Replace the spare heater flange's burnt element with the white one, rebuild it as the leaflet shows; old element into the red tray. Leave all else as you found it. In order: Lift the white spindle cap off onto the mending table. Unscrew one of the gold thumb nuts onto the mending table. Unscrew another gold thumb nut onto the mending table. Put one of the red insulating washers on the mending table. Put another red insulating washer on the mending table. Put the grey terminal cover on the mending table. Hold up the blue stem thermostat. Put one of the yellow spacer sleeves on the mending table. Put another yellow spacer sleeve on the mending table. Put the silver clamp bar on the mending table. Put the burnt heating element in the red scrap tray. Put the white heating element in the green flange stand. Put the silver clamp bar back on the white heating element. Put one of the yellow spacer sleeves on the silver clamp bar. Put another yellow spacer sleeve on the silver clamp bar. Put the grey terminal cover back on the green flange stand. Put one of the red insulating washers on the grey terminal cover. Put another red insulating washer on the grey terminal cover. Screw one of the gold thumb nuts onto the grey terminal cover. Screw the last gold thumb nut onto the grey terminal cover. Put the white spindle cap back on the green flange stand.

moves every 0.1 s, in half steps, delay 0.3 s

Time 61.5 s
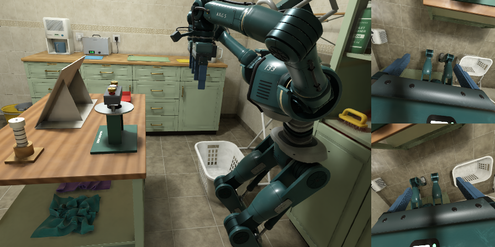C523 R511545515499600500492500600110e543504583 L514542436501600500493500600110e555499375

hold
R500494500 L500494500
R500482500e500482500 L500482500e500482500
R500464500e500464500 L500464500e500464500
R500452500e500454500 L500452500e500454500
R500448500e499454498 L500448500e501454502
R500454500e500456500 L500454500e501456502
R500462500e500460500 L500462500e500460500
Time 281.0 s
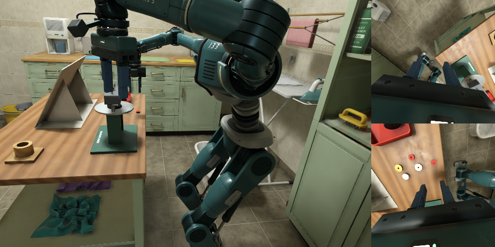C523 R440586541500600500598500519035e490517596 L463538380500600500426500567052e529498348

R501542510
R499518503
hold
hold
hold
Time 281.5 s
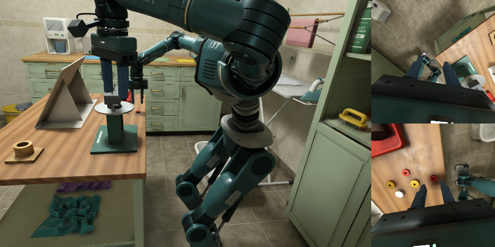C523 R440600547500600500598500519035e491520597 L463538380500600500426500567052e529498348

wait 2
R500514500
R503532501
R504548501
R503554501
R503544501
R500526500e496516499
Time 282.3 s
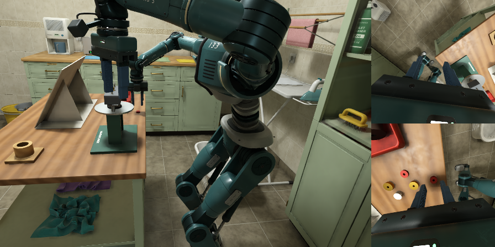C523 R441604547500600500598500519035e489521596 L463538380500600500426500567052e529498348

R499512498
R500504500
hold
R500502500500500500465 L500500500
hold
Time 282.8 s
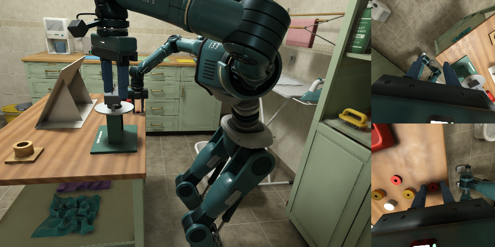C523 R441612547500600500598500519034e488524595 L463538380500600500426500567052e529498348

hold
hold
hold
hold
hold
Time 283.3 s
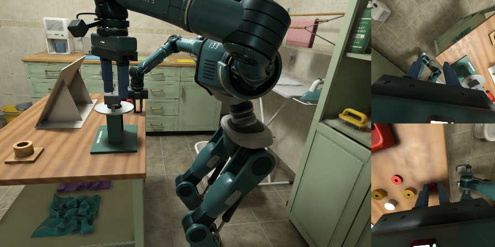C523 R441613547499600500598501519021e488524595 L463538380500600500426500567052e529498348

hold
R502488499
R501470496
R496442482
R494422468
R494416454 L500500500
R492418444
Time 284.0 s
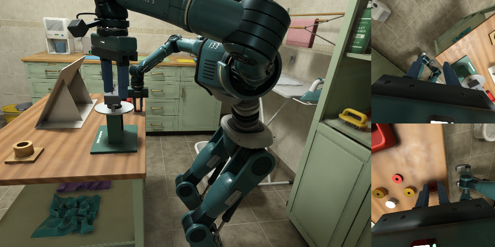C523 R441608546500600500598500519021e489523596 L463538380500600500426500567052e529498348

R489422434
R488424428e459460463
R489428426
R488430424
R489432420
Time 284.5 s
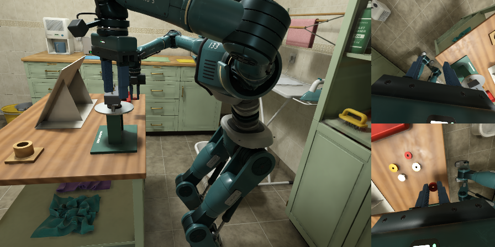C523 R439586531499600500598501519021e481515590 L463538381500600500426500567052e529498348

R488436418
R488438416500498500500
R487440414
R487442414
R487446414e471464423
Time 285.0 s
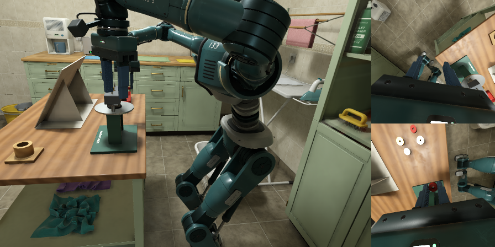C523 R436567510500600500598500519021e470506574 L463538381500600500426500567052e529498348

R487452414e477466421
R489460420
R492480442
R494496462
R497504484
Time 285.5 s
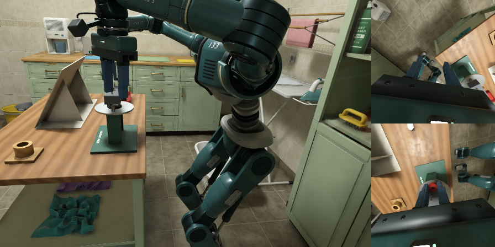C523 R433553486500600500598500520021e462497553 L463538380500600500426500567052e529498348

hold
R500500500
hold
hold
hold
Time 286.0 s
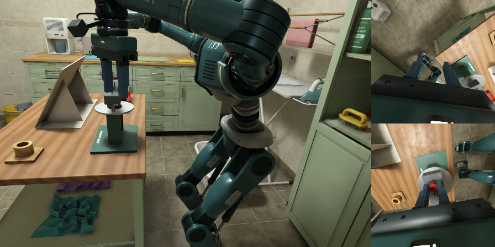C523 R432551479500600500598500520021e461497549 L463538380500600500426500567052e529498348

hold
R500510500
R497518499
R498520501
R500516500
R500510500
R500504500
hold
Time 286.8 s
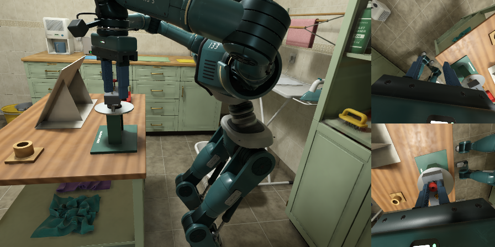C523 R432554479500600500598500520021e461499549 L463538380500600500426500567052e529498348

hold
R500510500
R500518500
R500520500
R500516500500500500514
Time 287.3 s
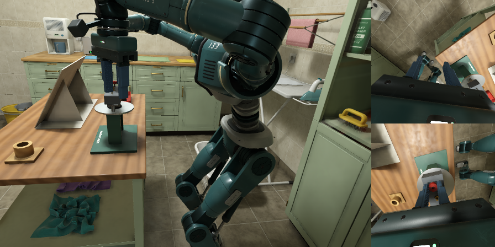C523 R432556479500600500598500520021e460499549 L463538380500600500426500567052e529498348

hold
R500504500
hold
hold
hold
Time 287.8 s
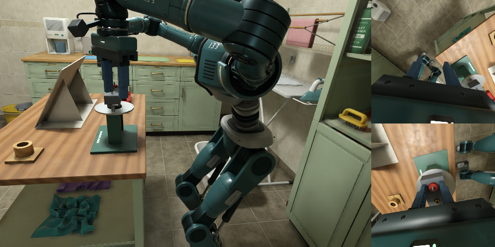C523 R432559479500600500598500520035e460501549 L463538380500600500426500567052e529498348

R501490502
R499478504
R497478522
R493490544
R489508571
R486524588e523512570
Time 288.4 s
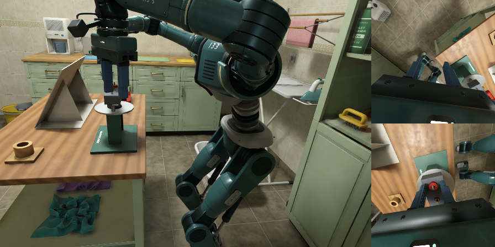C523 R432556481500600500598500520035e461500551 L463538380500600500426500567052e529498348

R485536597e528516575
R485538597
R487544597
R486548595
R486550593
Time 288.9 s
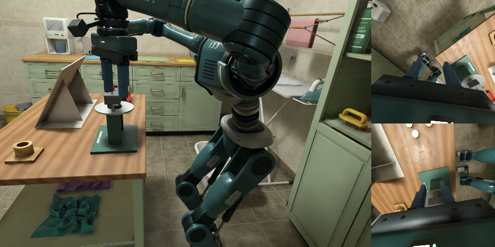C523 R428562504500600500598500520035e467504569 L463538380500600500426500567052e529498348

R487552590
R488556592500502500500
R486558586
R488564586e529522533
R488566581
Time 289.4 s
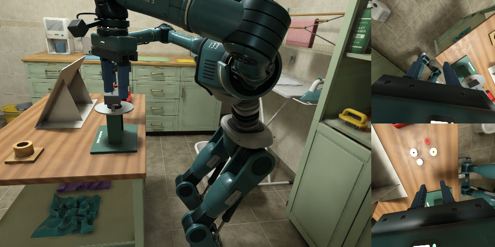C523 R424576529500600500598500519035e476513584 L463538380500600500426500567052e529498348

R489568571
R492570559
R496558539
R497538518
R497520505
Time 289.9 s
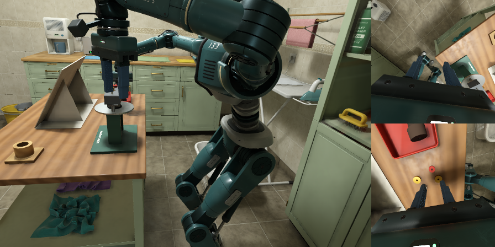C523 R421595550500600500598500519035e481520590 L463538380500600500426500567052e529498348

hold
R500500500
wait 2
R502514499
R502530499
R501548502
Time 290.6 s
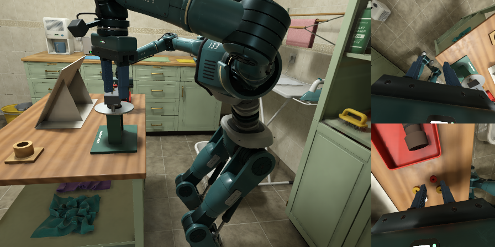C523 R420600552500600500598500519035e481522590 L463538380500600500426500567052e529498348

R501556502
R502546499
R500526500
hold
R500504500
